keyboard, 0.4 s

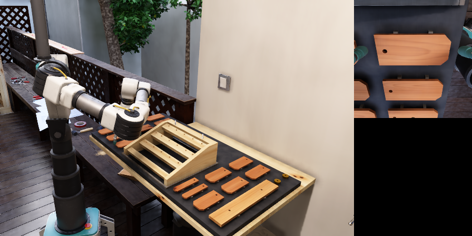R -261 690 1386, -17 97 20, -97 -13 -19, 160, tips 0 -87 199, 75 43 199, -75 43 199. Base. Camera 764, 1 39 92, 100 -3 0

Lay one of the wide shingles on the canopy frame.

> a1 f14 w2
